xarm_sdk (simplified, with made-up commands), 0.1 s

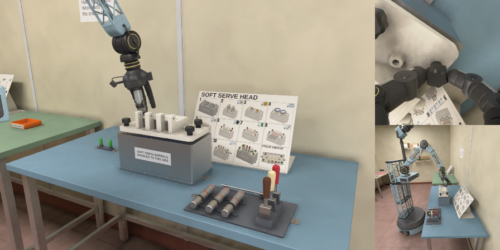R 713 140 211, 17 -6 -98, 65 76 6, 24, tips 0 -25 176, 30 95 176, 0 22 178, -30 95 176. Base. Camera 6 -876 486, 66 71 -26, 73 -69 -3
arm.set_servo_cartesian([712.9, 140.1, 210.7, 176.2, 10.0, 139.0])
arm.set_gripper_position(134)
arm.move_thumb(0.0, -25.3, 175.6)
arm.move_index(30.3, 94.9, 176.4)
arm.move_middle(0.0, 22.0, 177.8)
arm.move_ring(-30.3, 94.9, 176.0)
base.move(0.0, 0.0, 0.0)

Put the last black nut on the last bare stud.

arm.set_servo_cartesian([713.5, 140.2, 209.5, 176.2, 10.0, 127.3])
arm.set_gripper_position(50)
arm.move_thumb(0.0, -18.2, 173.7)
arm.move_index(30.3, 94.8, 176.5)
arm.move_middle(0.0, 10.9, 174.5)
arm.move_ring(-30.3, 94.8, 176.0)
